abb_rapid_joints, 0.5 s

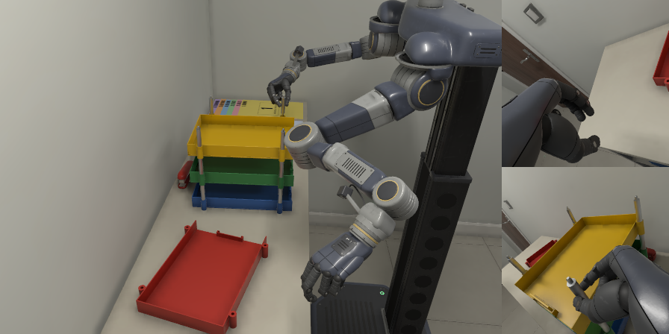R joints 88 70 -102 95 136 -55 -15, 412 -206 292, -27 81 -51, 95 32 0, 1, tips 15 35 124, 16 59 126, 7 43 67, -10 42 61, -22 40 55. L joints 18 61 92 101 -14 -88 -84, 304 598 222, 14 10 -99, -81 -57 -17, 28, tips 15 -25 125, 24 -68 126, 7 -69 125, -10 -41 66, -22 -39 60. Torso joints 754. Base. Camera 384 1202 868, 9 -85 -52, -99 -10 0
T_ROB_R: MoveAbsJ [87.7,70.1,-101.7,95.2,135.9,-55.1,-14.5], vmax, fine, tool0;
T_ROB_R: g_MoveTo 1.5;
T_ROB_R: Set_thumb [15.4,34.9,124.4];
T_ROB_R: Set_index [15.5,59.4,126.0];
T_ROB_R: Set_middle [6.8,43.4,67.5];
T_ROB_R: Set_ring [-10.0,41.7,60.5];
T_ROB_R: Set_little [-21.6,40.3,54.8];
T_ROB_L: MoveAbsJ [18.5,60.9,92.5,101.3,-14.2,-88.3,-83.9], vmax, fine, tool0;
T_ROB_L: g_MoveTo 28.0;
T_ROB_L: Set_thumb [15.1,-25.5,124.6];
T_ROB_L: Set_index [24.1,-68.3,125.7];
T_ROB_L: Set_middle [6.8,-68.5,125.4];
T_ROB_L: Set_ring [-10.2,-40.7,65.8];
T_ROB_L: Set_little [-21.7,-38.7,59.7];
Set_torso [754.1];
Set_base [0.0,0.0,0.0];

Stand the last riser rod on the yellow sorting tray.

T_ROB_R: MoveAbsJ [87.6,68.5,-102.4,93.9,135.0,-55.3,-15.8], vmax, fine, tool0;
T_ROB_R: g_MoveTo 0.0;
T_ROB_R: Set_thumb [16.1,39.9,123.5];
T_ROB_R: Set_index [16.2,53.3,124.2];
T_ROB_R: Set_middle [6.8,43.9,67.1];
T_ROB_R: Set_ring [-10.0,41.7,60.0];
T_ROB_R: Set_little [-21.2,40.3,54.9];
T_ROB_L: MoveAbsJ [18.4,60.9,92.5,101.3,-14.2,-88.2,-83.8], vmax, fine, tool0;
T_ROB_L: g_MoveTo 27.4;
T_ROB_L: Set_thumb [15.2,-25.9,124.5];
T_ROB_L: Set_index [24.1,-67.7,125.7];
T_ROB_L: Set_middle [6.8,-68.6,125.4];
T_ROB_L: Set_ring [-10.2,-40.8,65.8];
T_ROB_L: Set_little [-21.4,-38.6,59.7];
Set_base [-0.1,0.0,0.0];
